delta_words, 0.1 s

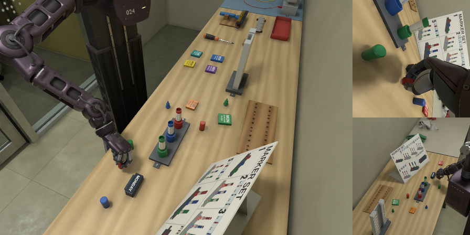R -175 650 398, -13 90 -41, 95 -1 -31, 9, tips 13 28 104, 20 50 105, 6 50 105, -9 35 48, -18 35 43. Base. Camera 695, 1 73 69, 100 -2 0

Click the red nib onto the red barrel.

R right 1 up 4 close 9t502511497i499494498m500495498r500500500l500500500 B500500500
